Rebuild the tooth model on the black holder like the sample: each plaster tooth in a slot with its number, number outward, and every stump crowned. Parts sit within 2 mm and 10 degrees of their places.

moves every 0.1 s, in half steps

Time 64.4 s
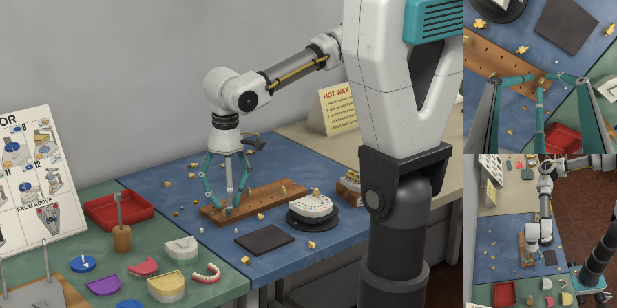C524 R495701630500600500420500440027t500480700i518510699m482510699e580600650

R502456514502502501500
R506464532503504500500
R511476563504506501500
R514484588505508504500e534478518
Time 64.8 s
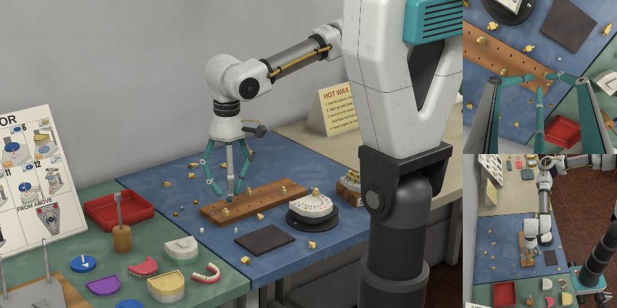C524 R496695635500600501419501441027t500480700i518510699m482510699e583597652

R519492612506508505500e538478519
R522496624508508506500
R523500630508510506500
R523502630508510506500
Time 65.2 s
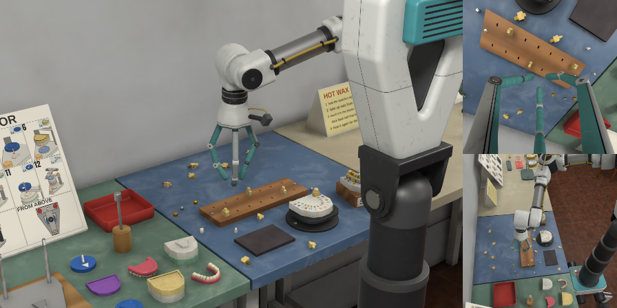C524 R500694655497600505416500445027t500480700i518510699m482510699e589594654

R522504631508510506500
R523504630509508504500
R523504630509508504500
R523504630508510506500e508496503
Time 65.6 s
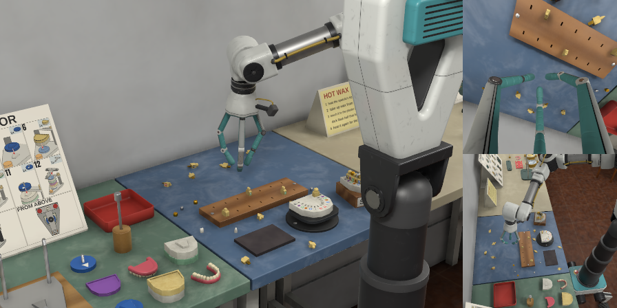C524 R504695677495599509413500450027t500480700i518510699m482510699e593593655

R523504630508510506500e502496501
R522504631508510506500
R523506630510508507500
R522508628510508507500
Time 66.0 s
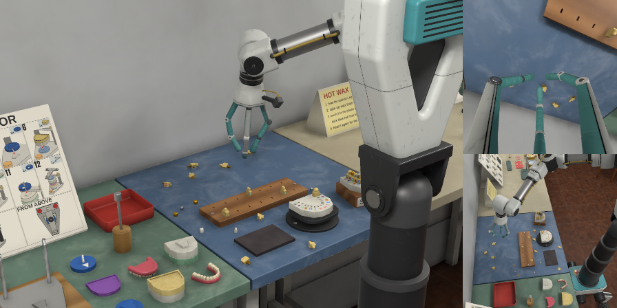C524 R507697699492599513411499455027t500480700i518510699m482510699e593593655

R522512624510510507500
R521514616508510506500
R518518593506508505500
R513518567506506505500
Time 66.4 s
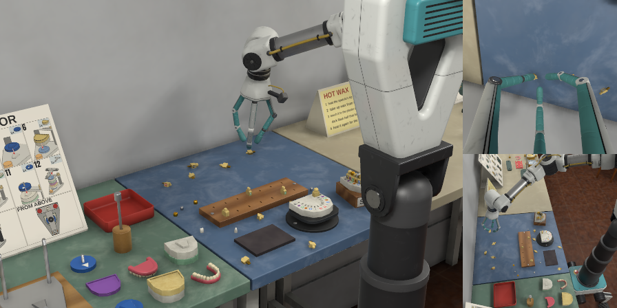C524 R511699720490598517409497459027t500480700i518510699m482510699e587596653

R507514538
hold
hold
hold
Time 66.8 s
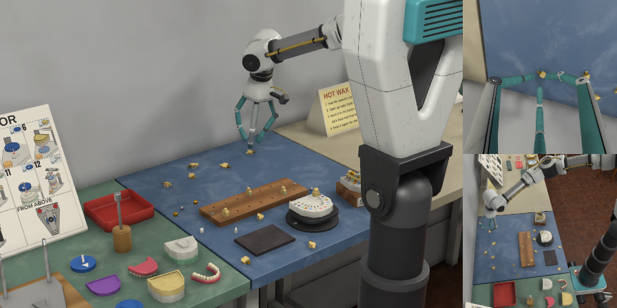C524 R512702725488597519408497461027t500480700i518510699m482510699e584597652

hold
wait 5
R501494496
hold
hold
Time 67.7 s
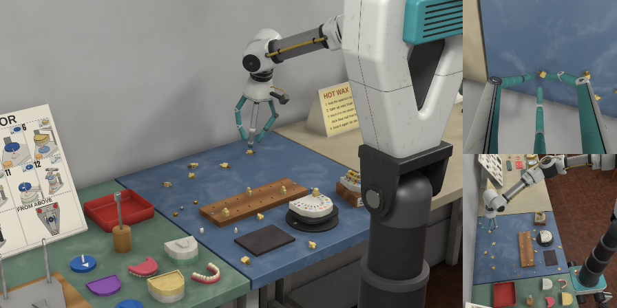C524 R512701725489597519408497461027t500480700i518510699m482510699e584597652

R501496496
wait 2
R504510495
R504522495
R505528494
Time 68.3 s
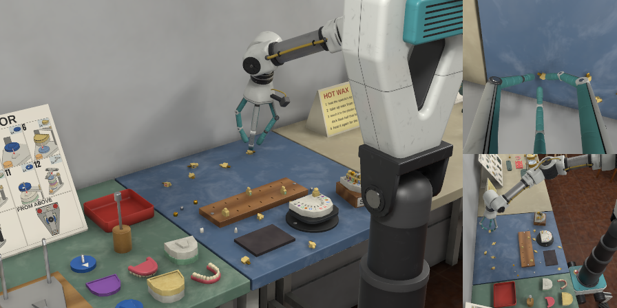C524 R512704725489597519408497461027t500480700i518510699m482510699e584598651

R502526494
R502520494
R502514494
R501506496
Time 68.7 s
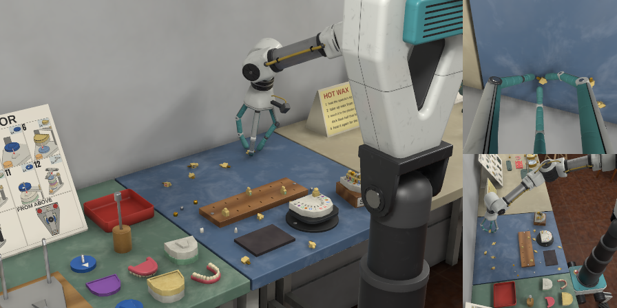C524 R512708725489597519408497461027t500480700i518510699m482510699e582601650

hold
hold
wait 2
Rt500505500i497498501m504498501
hold
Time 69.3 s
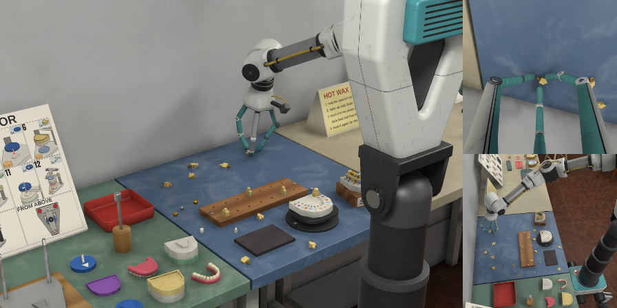C524 R512708725489597519408497461025t500482700i516510699m483509699e581601649

Rt500505500i496498500m504498500
Rt500505500i496497500m505497500
Rt500505500i496497500m505497500
Rt500505500i496497500m505497500
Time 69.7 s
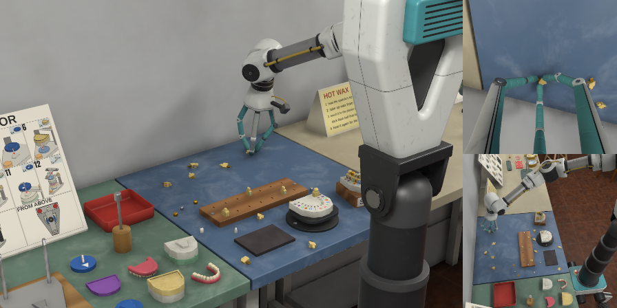C524 R512708725489597519408497461013t500489700i512507700m488506700e581601649

Rt500505500i500501500m500500499
Rt500506500m500501499
Rt500502499i496498499m505498498
Rt500502498i494496498m507497498
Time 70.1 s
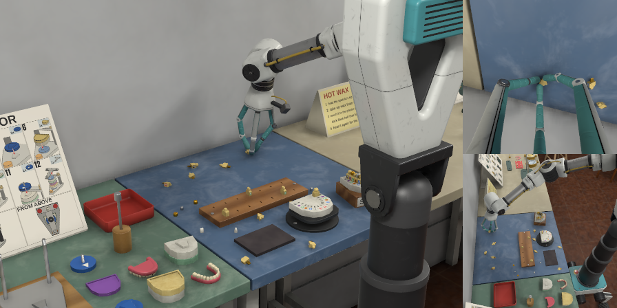C524 R513708725489597519408497461009t500494700i512507700m488506700e581601649

Ri495497499
Ri496498499m505498499
Ri497499499
Ri496499499m505498499
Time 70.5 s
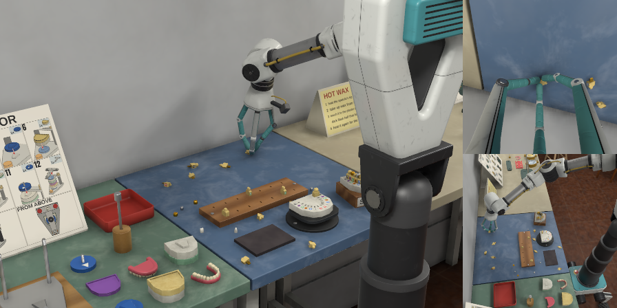C524 R512708725488597519408497461006t500495698i510505699m490505699e581601649

hold
hold
R502498497502486497500
R502498497503472492500
R501498498504456491500
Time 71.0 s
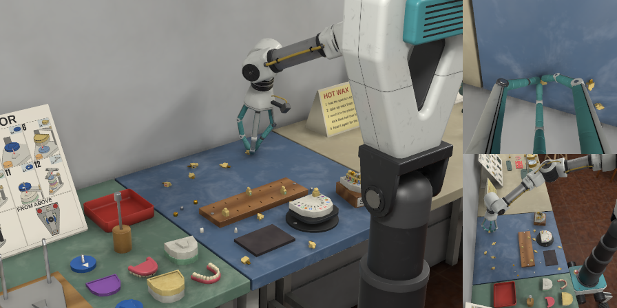C524 R512708725489597519411498455005t500495698i510505699m490504699e581601649

R500498497506446489500e481496496
R500498497507436488500
R500498497508440489500i497498499
R500500497506460492500
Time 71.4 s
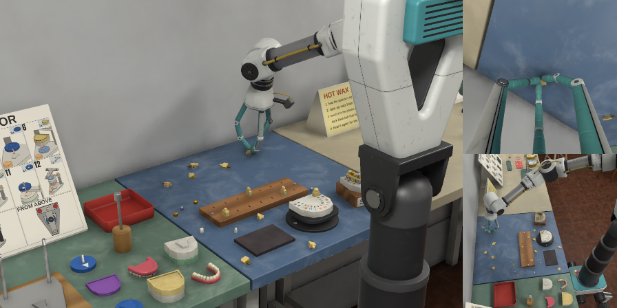C524 R512708725489598519430506429005t500495698i510506699m490503699e580600649

hold
hold
hold
hold
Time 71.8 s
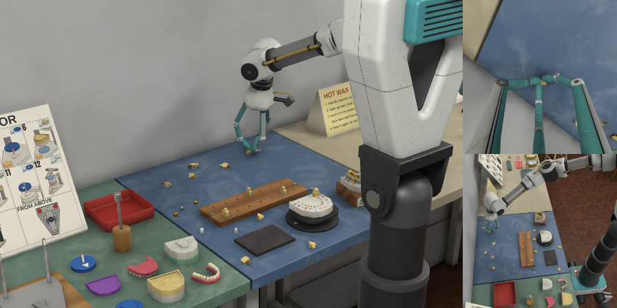C524 R512708725489597519436508424005t500495698i510506699m490502699e579600649

R501496496
hold
hold
hold
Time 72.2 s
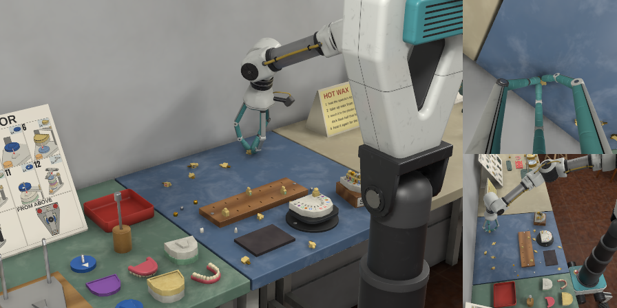C524 R512707725489597519436508424005t500495698i510505699m490503699e580600649

hold
hold
R501500496500494500500
R500500497501486498500
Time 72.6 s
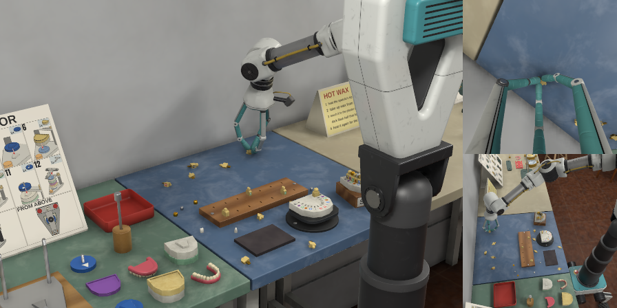C524 R512707725488597519437508423005t500495698i510505699m490503699e580600649

R498500496505466494500
R498500496507448490500
R498500496508438489500
R498500496508436489500
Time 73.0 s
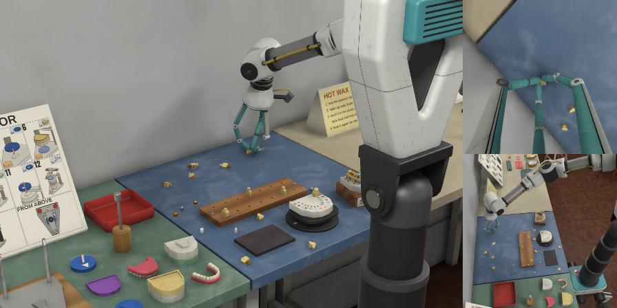C524 R512707725488597519461513409005t500495698i510505699m490502699e579600649

R498500496507442488500
R499500494506452489500
R501500496505468494500
hold
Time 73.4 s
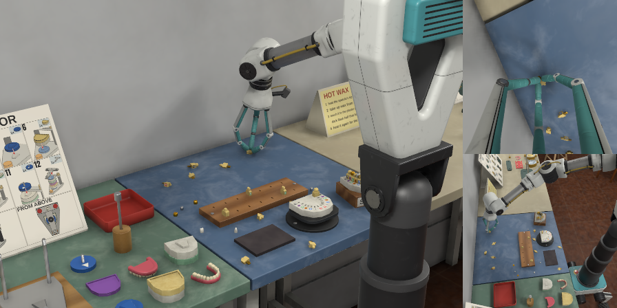C524 R511707726488597519486518403004t500495698i510505699m490501699e578600649

hold
hold
hold
R501496496
hold
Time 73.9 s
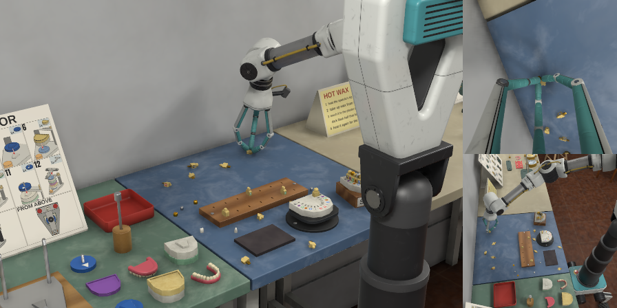C524 R511707726488597519487518402004t500495698i510505699m490501699e579600649

hold
hold
hold
Rt500498500i498499499m504502499
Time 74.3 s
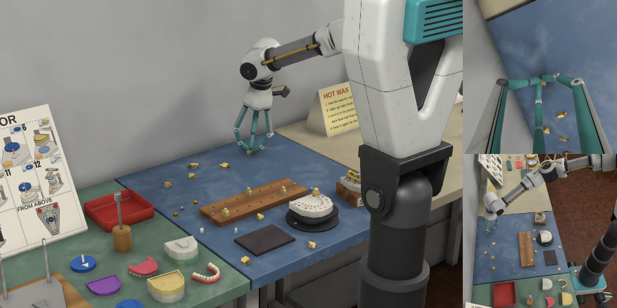C524 R511707726488597519487518402004t500495698i510505699m490502699e579600649

Rt500493501i502502500m499504500
Rt500488501i506504500m494507500
Rt500488501i507505501m492507501
Rm493505501
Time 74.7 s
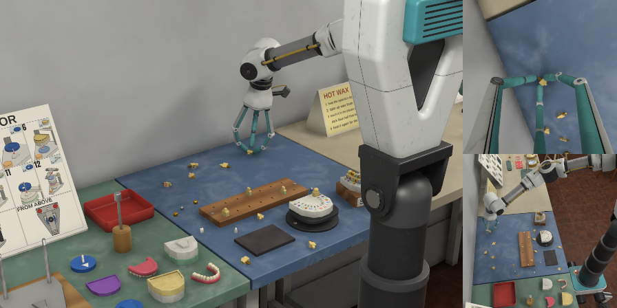C524 R511707726488597519487518402022t500483699i515509699m485508699e579600649

Rm497502500
Ri501500500
R501496496
hold
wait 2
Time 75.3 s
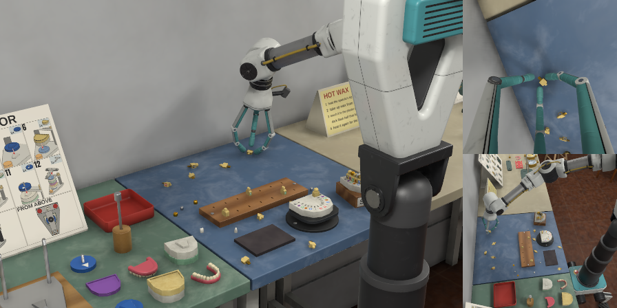C524 R511707726488597519487518402027t500480699i517510700m482510699e579600649

R500488493519502492500
R500482487541504485500
R499478482566506479500
R495480476580506477500
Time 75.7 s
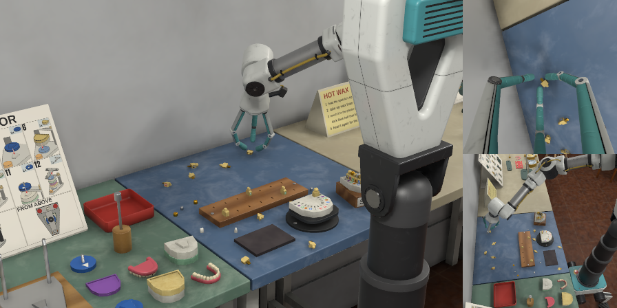C524 R512705726498591542488541410027t500480699i517510700m482510699e584599651

R490488477581506478500
R487496480574504481500
R490498487552504487500
R493498492529502494500
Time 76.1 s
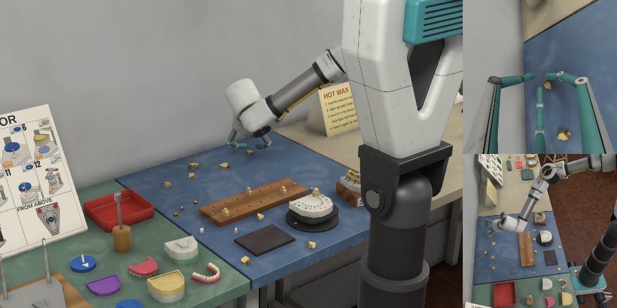C524 R511703726508569572492572431027t500480699i517510700m482510699e580605648

R497494498
hold
hold
hold
hold
